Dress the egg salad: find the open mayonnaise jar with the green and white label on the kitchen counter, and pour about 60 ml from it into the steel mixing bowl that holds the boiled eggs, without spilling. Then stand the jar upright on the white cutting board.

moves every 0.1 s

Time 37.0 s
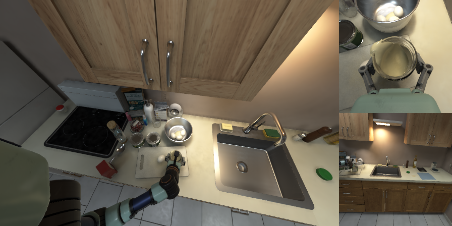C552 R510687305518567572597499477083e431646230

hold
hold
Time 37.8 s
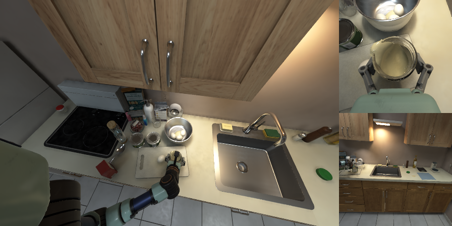C552 R510688305517568572597500477083e431646231

R500502500
R500502500
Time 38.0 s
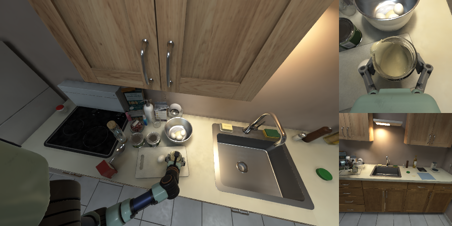C552 R510688305517568572597500477083e431646231

R500499500
hold
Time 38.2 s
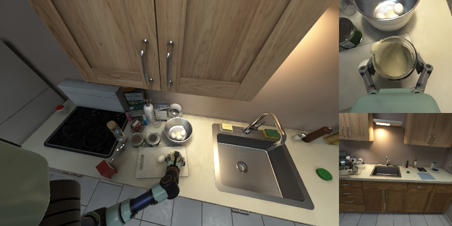C552 R510688305517568572597500477083e431646231

hold
hold
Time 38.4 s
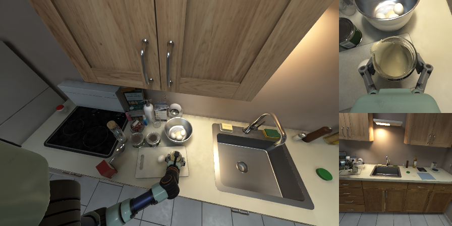C552 R510688305517568572597500477083e431646231

hold
hold
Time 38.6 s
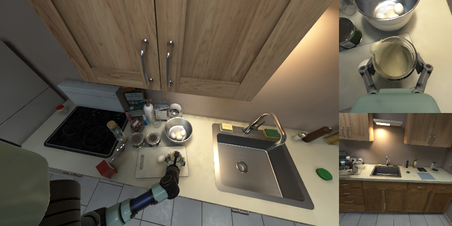C552 R510688305517568572597500477083e431646231

hold
R501500500501500500513
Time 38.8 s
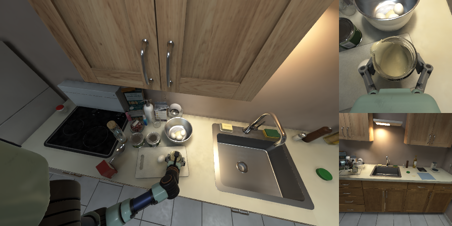C552 R510688305517568572597500477083e431646231

hold
R500500500
